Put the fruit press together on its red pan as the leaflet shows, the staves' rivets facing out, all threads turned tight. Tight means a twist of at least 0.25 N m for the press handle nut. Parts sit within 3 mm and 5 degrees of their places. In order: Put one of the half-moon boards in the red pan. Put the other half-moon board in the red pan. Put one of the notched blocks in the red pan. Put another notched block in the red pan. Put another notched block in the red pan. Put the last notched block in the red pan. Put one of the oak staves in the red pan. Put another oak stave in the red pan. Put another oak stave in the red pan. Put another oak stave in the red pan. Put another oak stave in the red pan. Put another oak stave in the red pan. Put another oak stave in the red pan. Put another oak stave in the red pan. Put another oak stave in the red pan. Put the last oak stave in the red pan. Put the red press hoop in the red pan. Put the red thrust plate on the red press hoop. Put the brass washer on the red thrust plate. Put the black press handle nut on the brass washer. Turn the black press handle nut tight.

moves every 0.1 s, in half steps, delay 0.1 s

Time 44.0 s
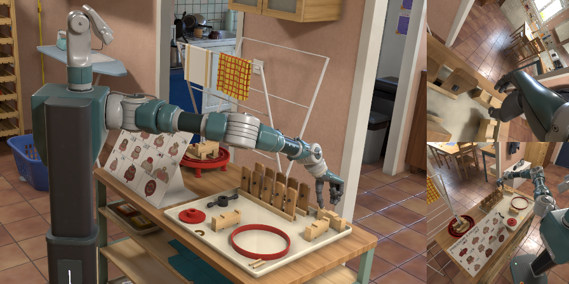C520 R610705666511598485582500557043t515518625i524576625m507575625r490540566l478539560e524625611

hold
hold
hold
R494498500
hold
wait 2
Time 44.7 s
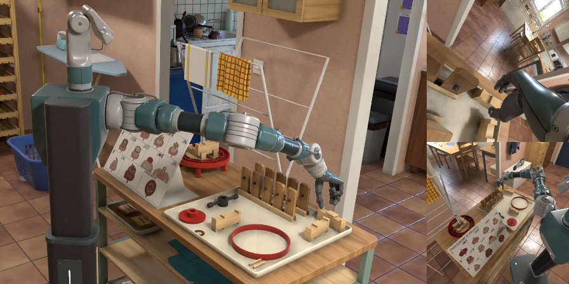C520 R610705666511598485582500557043t515518625i524576625m507575625r490540566l478539560e524625611

R497508503t500503500i500498500m500497500
R496518505t500506500i500496500m500495500
R495528507i500496500m500495500
R494534504t500505500i500496500m500495500
R495532502t500505500i500496500m500495500
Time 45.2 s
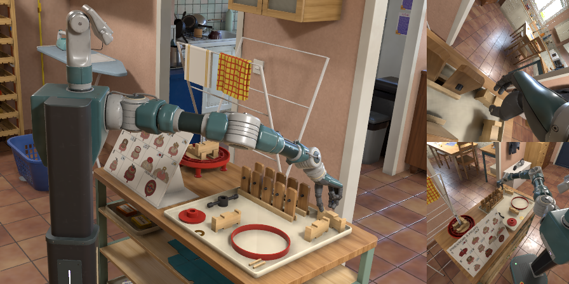C520 R610710666511598485582500557033t515523625i524572625m507570625r490540566l478539560e525626613

R496524500i500496500m500495500
R496514500t500505500i500496500m500495500
Rt500505500i500496500m500495500
R494500500t500501500i500496500m500497500
Ri500496500m500500499
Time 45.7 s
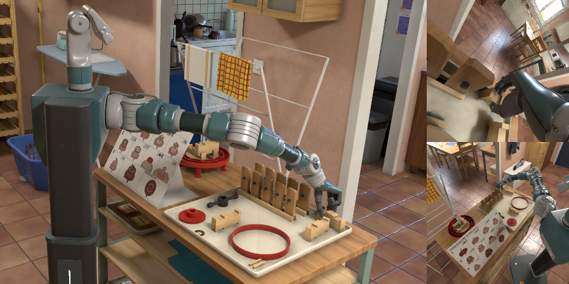C520 R610715667511598485582500557022t515528625i524566625m507564626r490540566l478539560e526627616

R494500500499500502500t500500499i500496500
Rt500503499i500501500m500498499
Rt501511498i499498499m499494499r500500499l501501499
Rt502518496i499495498m499492498r500500497l501500497
Rt502520494i499491497m499490496l501500497
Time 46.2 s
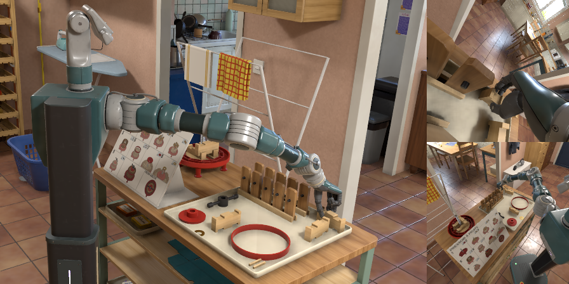C520 R610715667510598484582501557020t515529624i523564625m506563625r490540565l479539559e526627617

Rr500500497l501500497
R496488500m500489496r500500497l501500497e499510497
R496468500r500500497
R492440503500496500500t501518494r500500497l500500498
R490410504500488500500
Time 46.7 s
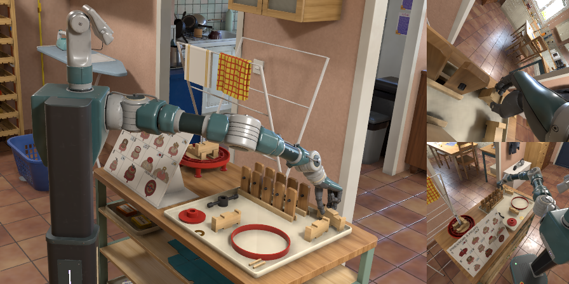C520 R610711667510598484582501558019t515530624i524564625m507563626r491540560l480539555e525627615

R482392512500480500500r499501497l500501498
R473384524500472500500
R462388541501466498500
R449400557501462498500r500501499l500501499
R437422571498460499500
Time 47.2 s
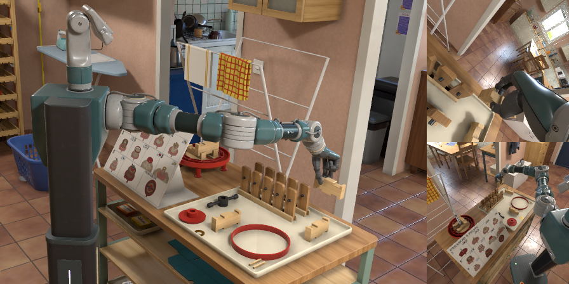C520 R604683673515598488566500575019t515529624i524564625m507563626r490540557l479540552e522623605

R428444581498458499500e503506508
R422464587500456500500r500502499l500501499
R420478591500456500500
R418490590500454500500
R418494590500454500500
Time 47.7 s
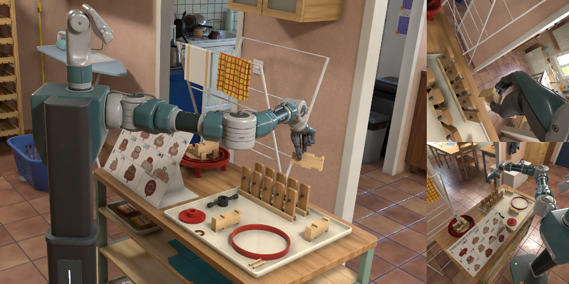C520 R585672695520598493532500595019t515529624i524564625m507563626r490543556l478542551e522622606

R419496588500454500500
R419496588501454498500
R420496586501454498500
R420492586500456500500
R417490587500456500500e514508566
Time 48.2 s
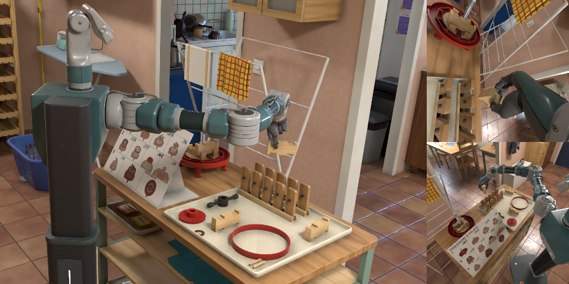C520 R564671719522598502490500600019t515529624i524564625m507563626r490543556l478542551e526623617

R415488587503458499500e513508570
R415484587503460499500
R413480586500460500500
R411480587500464500500t500518495i499492498m499489495
R409478586503468499500
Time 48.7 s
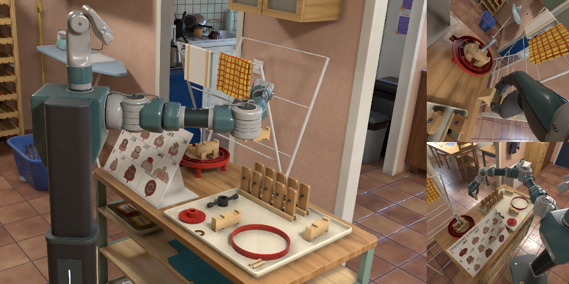C520 R542668742520598510454500589019t515529624i524564625m507563626r490543556l478542551e529624635

R406474587503474499500
R404470588500482500500
R401468589500492500500e482490592
R401466589e476484592
R400468587e471482594
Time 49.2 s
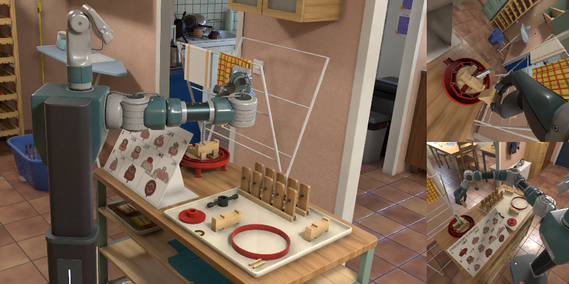C520 R517661767518597513440500580019t515529625i524563625m506563625r490543556l478542551e527623659

R398474586e464488595
R398494582e459492591
R397526573e458502582
R414562547503500499500e470514553
R441598513e489530521
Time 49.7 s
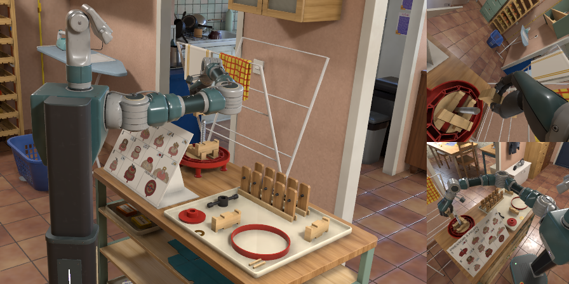C520 R490661789518598513440500580019t515529625i524563625m506563625r490543556l478542551e517620683

R471610486e503532499
R492600473
R499576471
R501552477
R499530487
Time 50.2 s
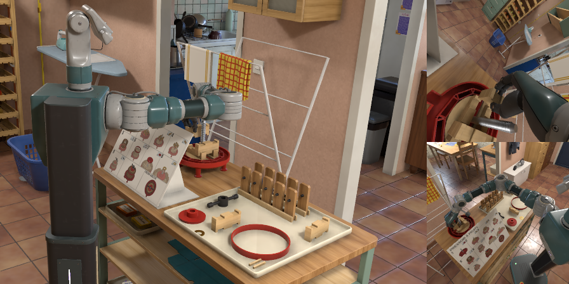C520 R485686785518597514440499580019t515529625i524563625m506563625r490543556l478542551e517627683

hold
hold
hold
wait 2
R500498496t501519494m499488494
R500496494
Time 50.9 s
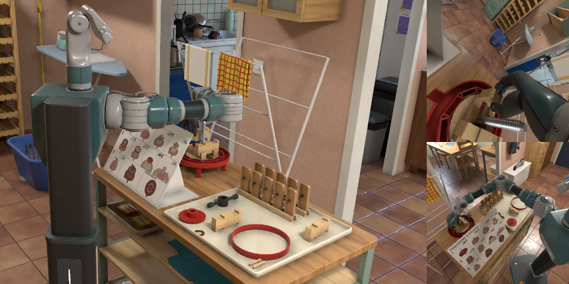C520 R486688785518597514440499580019t515529625i524563625m506563625r490543556l478542551e518628682

hold
hold
hold
R497500497
R500504496498498499500
R500508494
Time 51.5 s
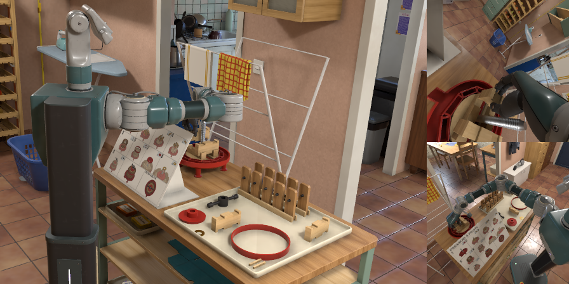C520 R486689784518597514440500580019t515529625i524563625m506562625r490543556l478542551e518628682

R501508492497498501500
R501508492497498501500
R501508492498498499500
R499508493498498499500
R500508494498498499500
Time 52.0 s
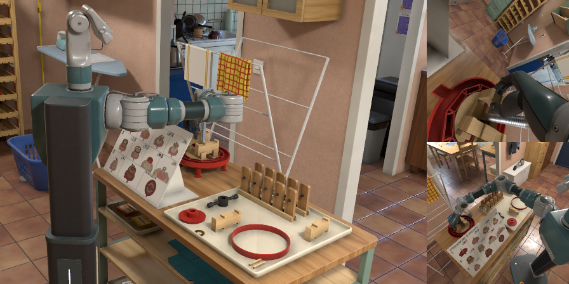C520 R487691783517598512438501578019t515529625i524563625m506562625r490543556l478542551e518629681

R500508496
R499508497
R497508497
R497510497
R497510497
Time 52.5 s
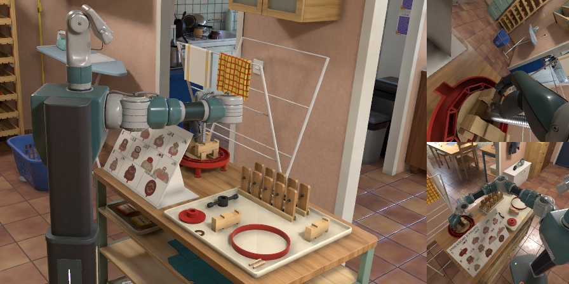C520 R487694782517598511437502578019t515529625i524563625m506562625r490543556l478542551e518630681

R498510499
R498508499
R497508497
R497506497
hold
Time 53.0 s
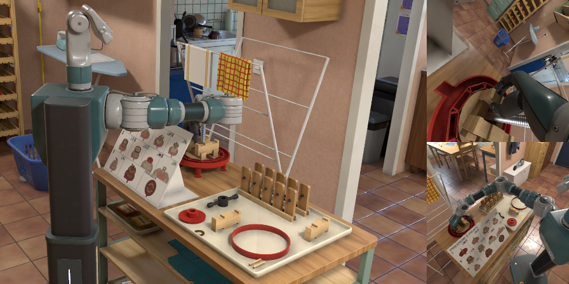C520 R487697782517598512437502578019t515529625i524563625m506562625r490543556l478542551e518631682

hold
Rt501513497i499495499m500492497
R497500497t500504499i500498500m500498499
R497496497t500499500i500501500m500501500
R497492497t500499500i500501500m500501500
R499474497t500499500i500502500m500502500
R500450496t500498500i500503500m500502500
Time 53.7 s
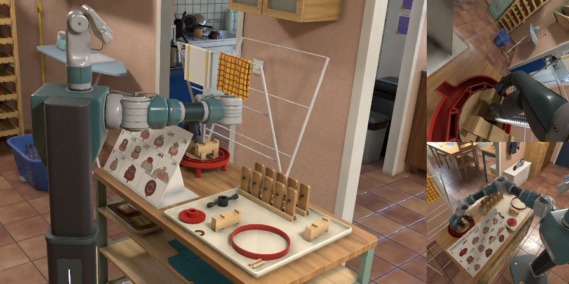C520 R487697782517598511437502578022t515527625i524564625m506564625r490543556l478542551e518631682

R502420484499500502500t500494500i500506500m500506500r500499502l500499501
R509406463498500504500t500491500i500510500m500510500r500499504l501498503e521468465
R523422423495500507500r500499503l501498506
R535454387494500509500m500505500r500499506l500500504
R541488368493500508500r500500504l500499502
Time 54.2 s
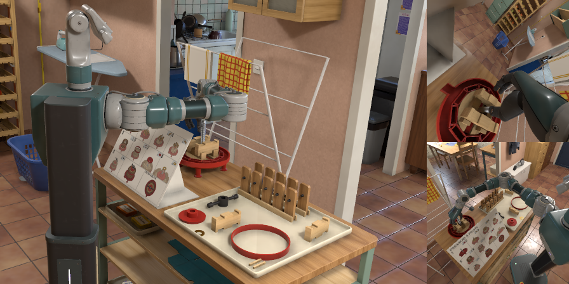C520 R490679774515598510437501578040t515519625i524574625m506574625r490542559l479540554e522625673

R542508364492500510500r499500503l500500502
R541522366491500511500r500500502
R541528368491500511500r500500502
R541530366491500511500l500500502
R543532366491500511500r500499501e492496380
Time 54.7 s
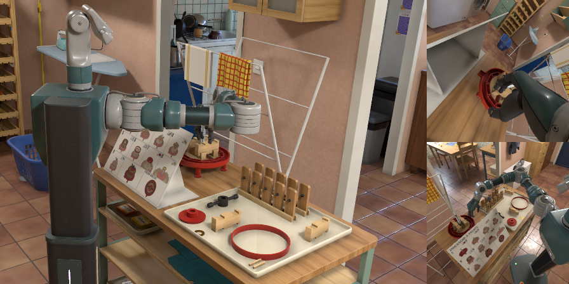C520 R501680739507600504437501578043t515517625i524576625m506575625r490541564l478540558e529624640

R543532367490500513500r500499501e483500387
R543532368490500513500l501499501e476500395
R542534370491500511500e470498399
R540536369489500511500e466500408
R542536370489500511500
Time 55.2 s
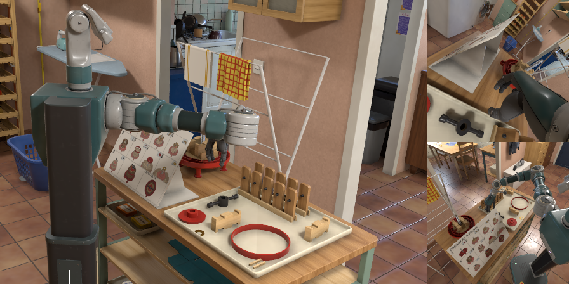C520 R513689704496600497437500578043t515517625i524576625m506575625r490540566l479539560e524623610

R542536370492500510500
R541536372492500510500
R540536376493500508500
R537536394493500506500
R528534414496500505500
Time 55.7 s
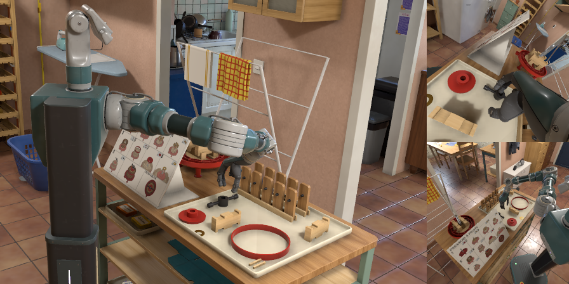C520 R524698670487599490438500578043t515517625i524576625m506575625r490540566l479539560e513623590

R520530439
R513522462
R505512483498500499500
hold
hold
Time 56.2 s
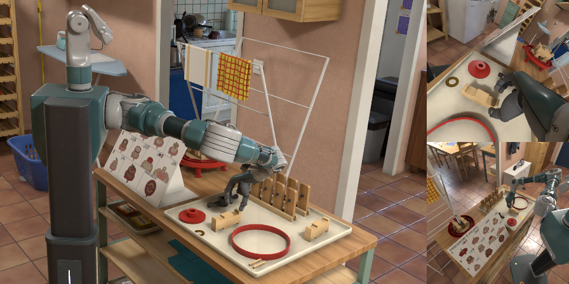C520 R529705655484598488438499578043t515517625i524576625m506575625r490540566l479539560e509625585

hold
hold
R498500504
R498500506
R498500506
hold
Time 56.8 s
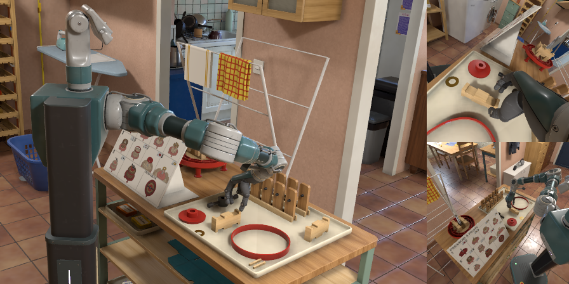C520 R529705655485598488438500578043t515517625i524576625m506575625r490540566l479539560e509625585

hold
R499508502t500503500i500498500m500498500
R500518504t500506500i500495500m500495500
R500530504t500506500i500495500m500495500
R498534504t500506500i500495500m500495500
R497532501t500506500i500495500m500495500
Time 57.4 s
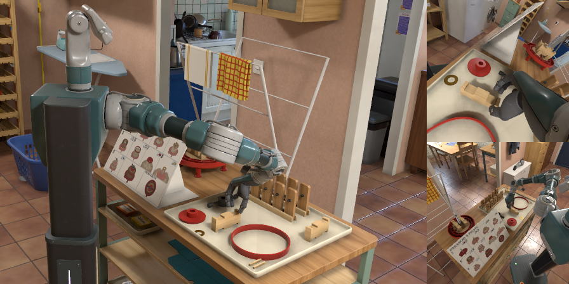C520 R530709656485598488438500578034t515522625i524572625m506571625r490540566l479539560e511626587

R497524501t500506500i500495500m500495500
R497514501t500506500i500495500m500495500
Rt500506500i500495500m500495500
Rt500502499i500499500m500499500
Rt501509497i499497499m500497498r500500499l500500499
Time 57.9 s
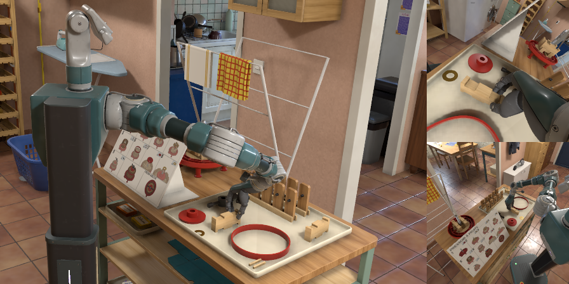C520 R529714656485598488438500578021t515529625i524565626m506565626r490540566l479539560e511629588

Rt501516495i499494498m500494497r500500497l500500497
R499500502t502520493i499491497m500491496l501500497
Rt502519494r500500497
Ri498491497r500500497l501501497
R497496501
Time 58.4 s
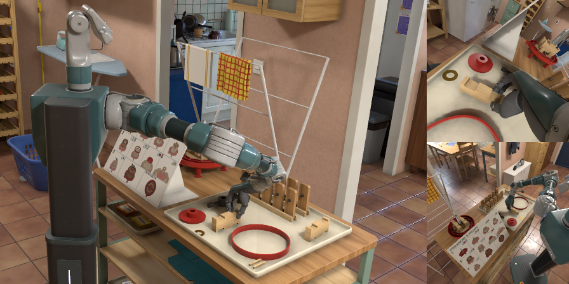C520 R530715656485598488438500578019t515531624i524565625m507565625r490540562l479539557e511629588

R497478501r500500497l500500498
R494458509r500500497l500500498
R482454544
R468460584
R459474617m499491497r500501498l500501498
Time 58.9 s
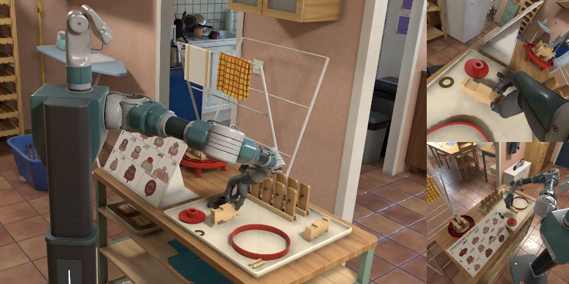C520 R527707661485598488438500578019t515531624i523565625m507564625r491540558l479540553e511626588

R453482632
R449484637
R450480633500504500500r499501499l500501499
R454476624500522500500e531502577
R459472613500540500500e521498556
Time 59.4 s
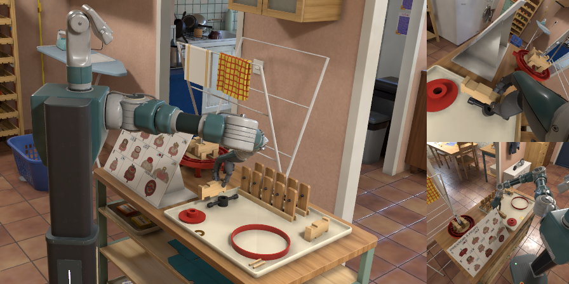C520 R515702695484598487440500580019t515531624i523565625m506564625r490541556l478541551e523625608

R461468601499556502500r500502500e515494543
R466466590499562502500
R472466579499562502500
R475468567500558500500e506474533
R474470563501556503500
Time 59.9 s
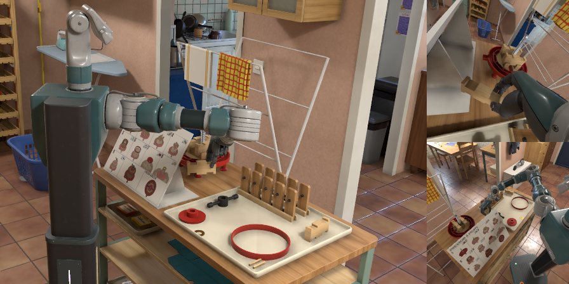C520 R507694721479598495485501599019t515531624i523565625m506564625r490543556l478541551e527623620

R473468560501556503500
R475466561501556503500
R475464567501562503500
R473462577501568503500
R473460588502568501500
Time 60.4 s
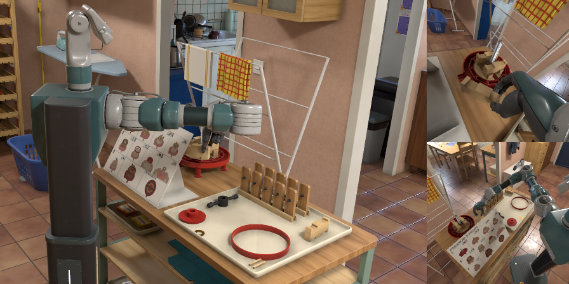C520 R500686738477597508537501593019t515531624i523565625m506564625r490543556l478541551e529622632

R473464593502566501500
R477474588502556501500
R483486579502544501500t501518494i500491497
R492494562502528501500e479508578
R497500544500514500500e486498550
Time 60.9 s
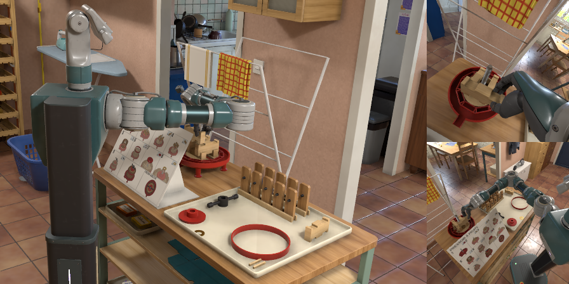C520 R495680762482597519576501564019t515531624i524565625m506564625r490543556l478541551e526628661

R500502522e493498523
R500500506e497502507
Re501500498
hold
hold
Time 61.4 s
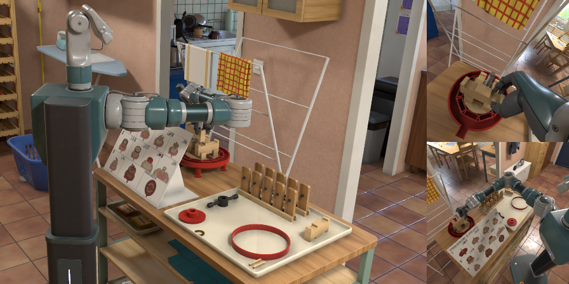C520 R495680766483597519579501562019t515531624i524564625m506564625r490543556l478541551e524628668

hold
hold
R497498497
R498498495
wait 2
R497496497
hold
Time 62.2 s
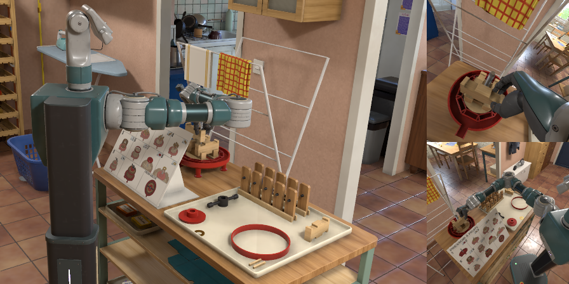C520 R495680766483597519579501562019t515531624i524564625m506564625r490543556l478541551e524628668

R499498497
R502504501501502498500
R504506502
R503506503499500497500
R504506502499500497500
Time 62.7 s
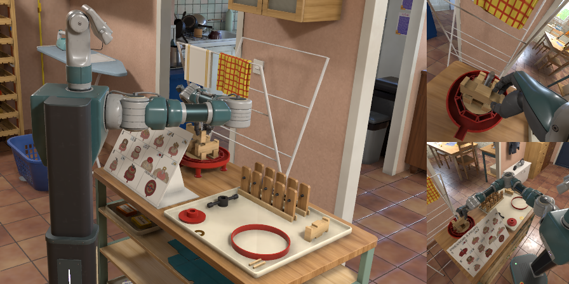C520 R496681767484597519579501561019t515531624i524564625m506564625r490543556l478541551e524628668

R504508502
R502506501502502496500
R502506501
R498508499
R498510499
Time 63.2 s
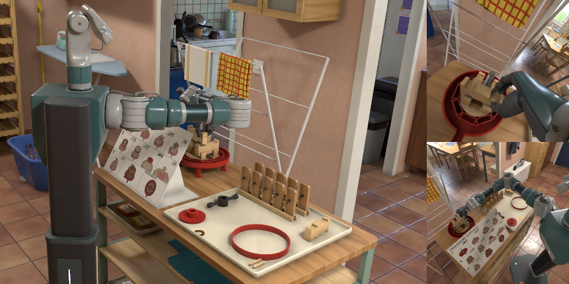C520 R497683768487597519580499560019t515531624i524564625m506564625r490543556l478541551e524629669

R498510499
R499510497500500500500
R497510497
R497510497
R499510497
